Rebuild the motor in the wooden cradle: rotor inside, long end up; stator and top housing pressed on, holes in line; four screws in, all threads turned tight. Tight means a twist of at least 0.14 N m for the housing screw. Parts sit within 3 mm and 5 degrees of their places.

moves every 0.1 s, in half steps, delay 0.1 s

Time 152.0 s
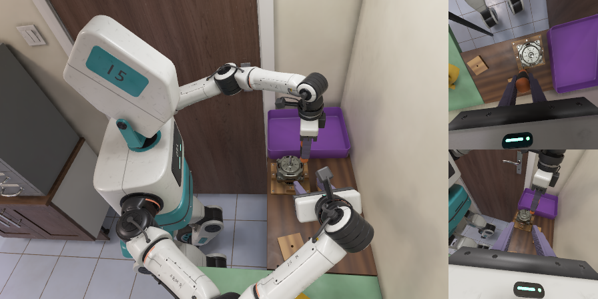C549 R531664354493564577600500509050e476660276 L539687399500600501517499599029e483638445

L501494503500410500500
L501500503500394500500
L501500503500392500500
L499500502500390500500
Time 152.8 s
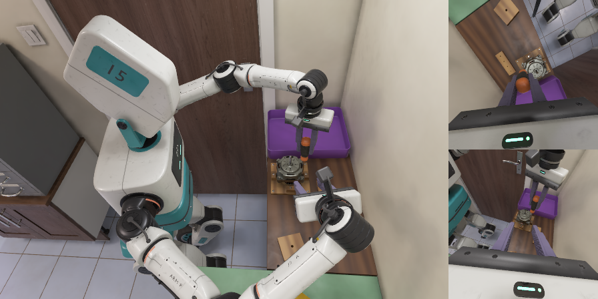C549 R531664354493564577600500509050e476660276 L539686400500600501403500524029e482636446

L499498502500390500500
L500500500500392500500
L496500498501390498500
L494500498501390498500
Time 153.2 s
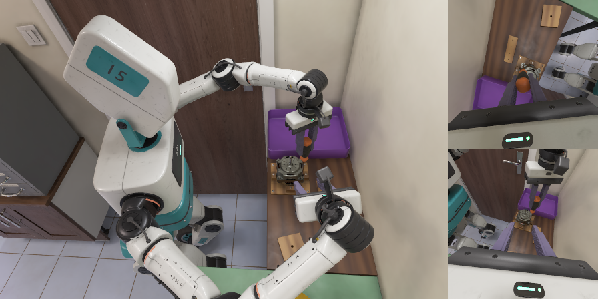C549 R531664354493564577600500509050e476660276 L539686400499600500417500444029e481634446

L498498499500390500500
L500500500500390500500
L499500497500392500500
L501498498500392500500
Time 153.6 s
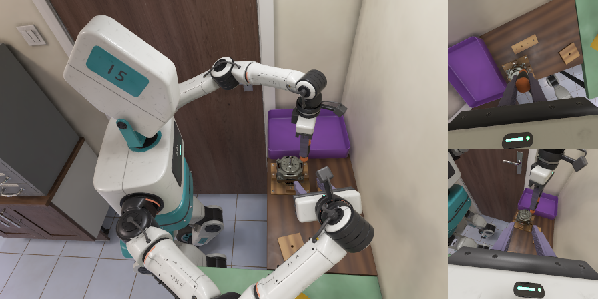C549 R531664354493564577600500509050e476660276 L538686400500600500486500401029e481633446

L500498500500390500500
L499500497501390498500
L498500499501390498500
L499500497500390500500
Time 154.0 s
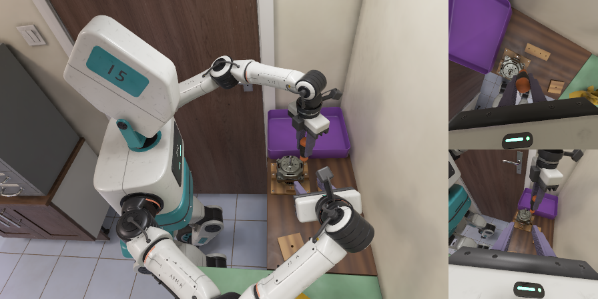C549 R531664354493564577600500509050e476660276 L538686400500600500564500423029e480631446

L501500498500396500500
L501508498500420500500
L502516501500456500500
L503514503499522502500
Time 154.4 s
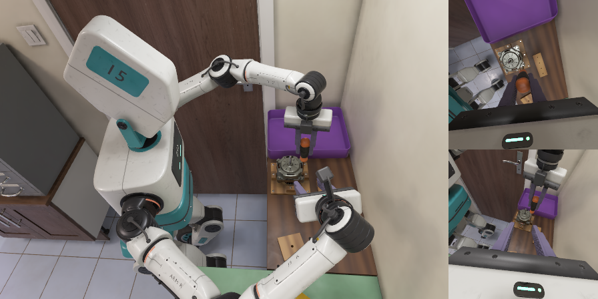C549 R531664354493564577600500509050e476660276 L538687399500600500598500480029e480631446

L501506503499580502500
L499508502500606500500
L499508502500612500500
L499508502500612500500
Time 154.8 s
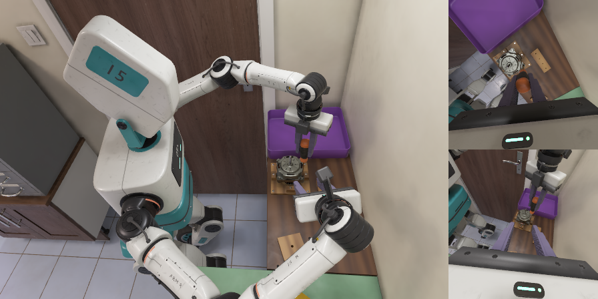C549 R531664354493564577600500509050e476660276 L538688400500600500572500430029e481633446

L499508502500612500500
L499506502500612500500
L499506502500612500500
L504506502499614502500
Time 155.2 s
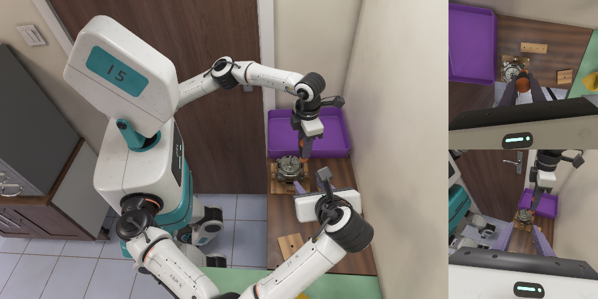C549 R531664354493564577600500509050e476660276 L538688400500600500497500400029e482634448

L504506502499614502500
L502506501500612500500
L502506501500612500500
L504506500499612502500e498504499
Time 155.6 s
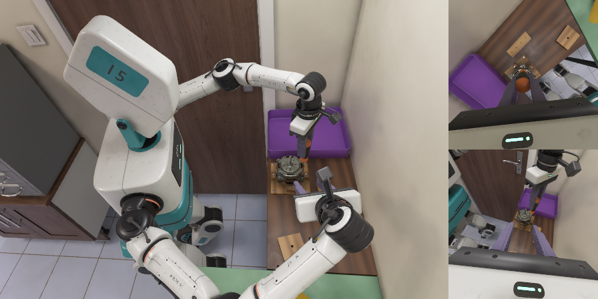C549 R531664354493564577600500509050e476660276 L538688400500600500423501436029e482636447

L504506500499612502500
L501506498500612500500
L501506498500612500500
L501506498500612500500
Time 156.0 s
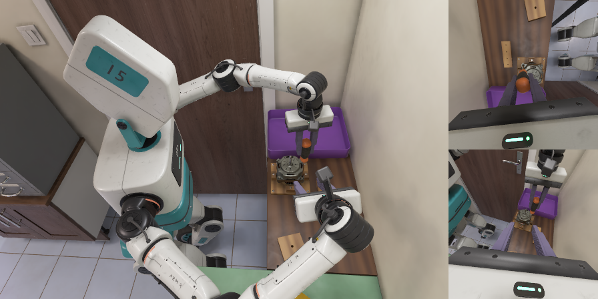C549 R531664354493564577600500509050e476660276 L539688400500600500401500514029e482637447

L503506499499612502500
L503506499499614502500
L499506497500614500500
L499506497500612500500
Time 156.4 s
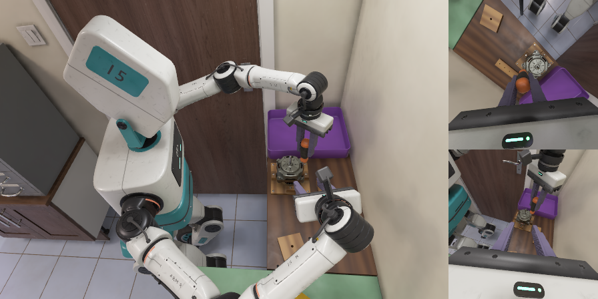C549 R531664354493564577600500509050e476660276 L539688400500600500444500583029e483638447

L501506498499604502500
L500506500499566502500
L498506499500524500500
hold
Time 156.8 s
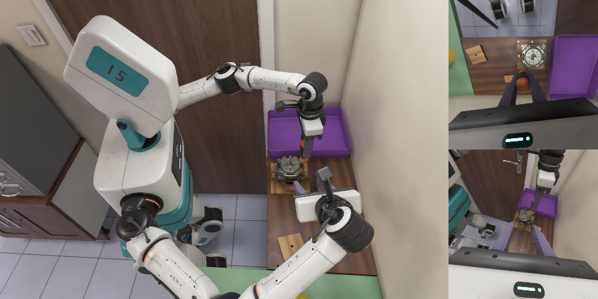C549 R531664354493564577600500509050e476660276 L539688400500600500500500600029e483638447

hold
L503496499501500503500
L499488497502488501500
L499488502500450500500
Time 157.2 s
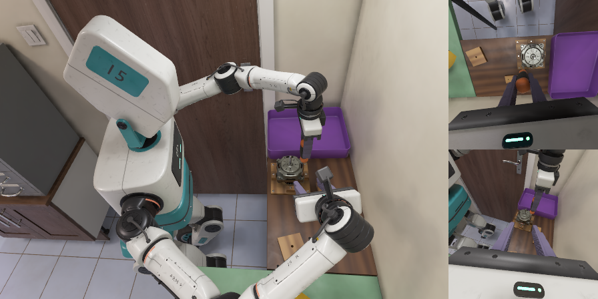C549 R531664354493564577600500509050e476660276 L540688400499600500499500600029e483638445

L501494503500412500500
L501500503500394500500
L499500502500392500500
L499500502500390500500
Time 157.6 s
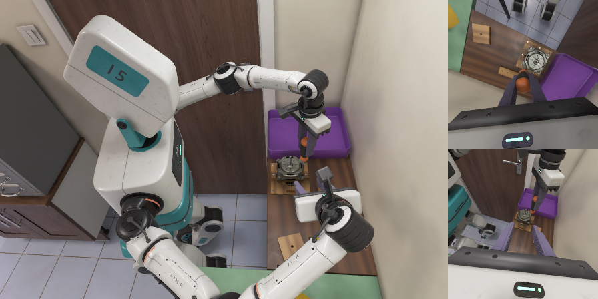C549 R531664354493564577600500509050e476660276 L539687400500600500438499578029e483637446

L499500502500390500500
R500500500 L496500498501390498500
L496498500501390498500
L499498502500390500500e494490504
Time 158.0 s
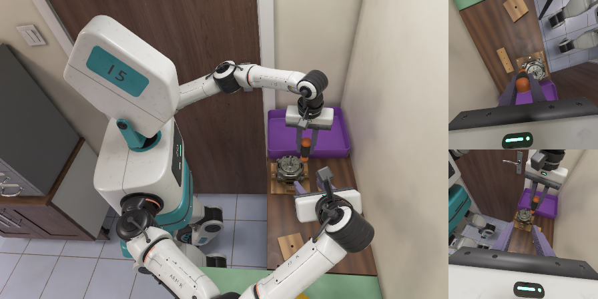C549 R531664354493564577600500509050e476660276 L539687400500600501400500506029e482636446

L500500500500390500500
L498500499500392500500
L498498499500392500500
L500498500500390500500
